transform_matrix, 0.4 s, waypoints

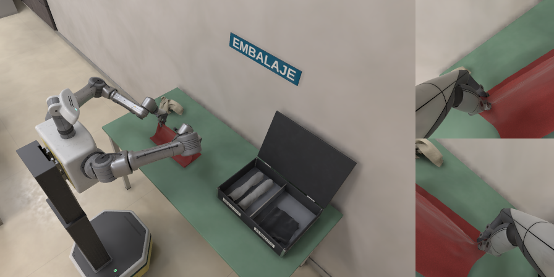R 673 -149 100, -20 -1 -98, 98 5 -20, 0, tips 17 44 135, 26 54 136, 7 54 136, -11 51 131. L 659 151 97, -20 -1 -98, -98 -6 20, 0, tips 18 -48 134, 26 -57 137, 6 -53 135, -11 -52 132. Base. Camera -152 -1105 1603, 47 47 -75, 72 -69 2
right matrix: -0.054 0.979 -0.196 0.673 0.999 0.054 -0.007 -0.149 0.004 -0.196 -0.981 0.100; gripper: 0.000; thumb: 0.017 0.044 0.135; index: 0.026 0.054 0.136; middle: 0.007 0.054 0.136; ring: -0.011 0.051 0.131
left matrix: 0.060 -0.978 -0.201 0.659 -0.998 -0.059 -0.013 0.151 0.001 0.201 -0.980 0.097; gripper: 0.000; thumb: 0.018 -0.048 0.134; index: 0.026 -0.057 0.137; middle: 0.006 -0.053 0.135; ring: -0.011 -0.052 0.132
base: 0.000 0.000 0.000

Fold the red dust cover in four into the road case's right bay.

right matrix: -0.054 0.967 -0.249 0.703 0.999 0.052 -0.014 -0.148 0.000 -0.250 -0.968 0.063; thumb: 0.020 0.073 0.122; index: 0.020 0.035 0.127; middle: 0.006 0.045 0.131
left matrix: 0.061 -0.966 -0.251 0.688 -0.998 -0.059 -0.013 0.154 -0.002 0.251 -0.968 0.062; thumb: 0.021 -0.077 0.120; index: 0.020 -0.036 0.127; middle: 0.006 -0.045 0.131; ring: -0.011 -0.053 0.132
